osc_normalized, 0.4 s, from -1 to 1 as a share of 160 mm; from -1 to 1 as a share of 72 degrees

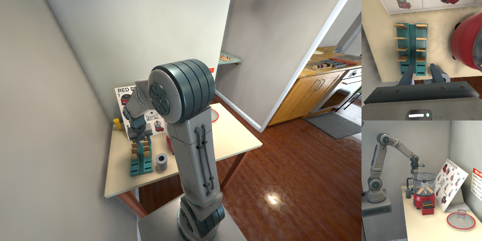R 461 87 153, 4 -1 -100, -16 -99 0, 44. Base. Camera -3 110 684, 66 -36 -66, -48 -88 0

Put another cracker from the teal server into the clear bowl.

[-0.010, 0.023, -0.280, 0.006, 0.025, -0.075, 0.19, 0.000, 0.000, 0.000]
